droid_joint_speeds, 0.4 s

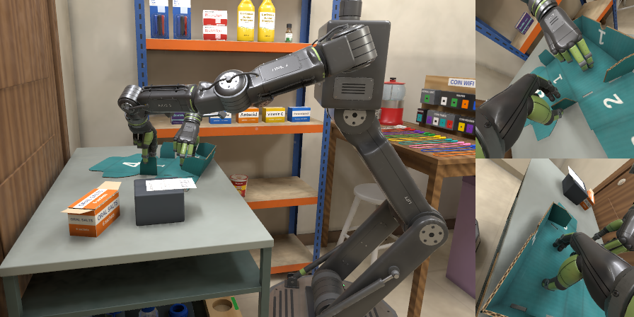R joints 55 19 -66 71 81 -59 -53, 519 -8 17, 9 0 -100, 2 100 1, 77, tips 14 2 124, 24 96 125, 6 92 125, -10 40 65, -22 40 59. L joints 66 8 -43 27 78 -77 -84, 625 107 58, 6 0 -100, -4 100 0, 22, tips 15 -29 124, 24 -65 125, 6 -66 125, -10 -40 66, -22 -39 60. Torso joints 422. Base. Camera 215 1235 372, 10 -96 -26, -99 -11 2

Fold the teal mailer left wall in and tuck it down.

[0.00, 0.00, 0.00, 0.00, 0.00, 0.00, 0.00, 0.21, 0.000, 0.000, 0.000, 0.000, 0.000, 0.000, 0.000, 0.000, 0.000, 0.000, 0.000, 0.000, 0.000, 0.000, 0.000, -0.01, 0.00, 0.01, -0.01, 0.00, 0.01, -0.03, 0.83, 0.000, -0.013, 0.000, 0.000, 0.013, 0.000, 0.000, 0.011, 0.000, 0.000, 0.000, 0.000, 0.000, 0.000, 0.000, 0.000, 0.000, 0.000, 0.000]
